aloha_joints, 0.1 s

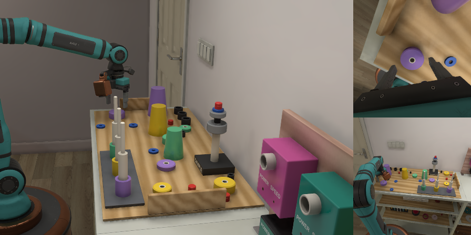R joints -49 -9 116 0 73 151, 380 372 897, 0 0 -100, 98 -21 0, 84. Base. Camera 1163 -1150 1436, -29 90 -33, 95 32 4
[-0.861, -0.162, 2.021, 0.001, 1.277, 2.640, 0.77, 0.000, 0.000, 0.000]

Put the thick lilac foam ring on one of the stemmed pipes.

[-0.861, -0.160, 2.029, 0.002, 1.268, 2.639, 0.77, 0.000, 0.000, 0.000]
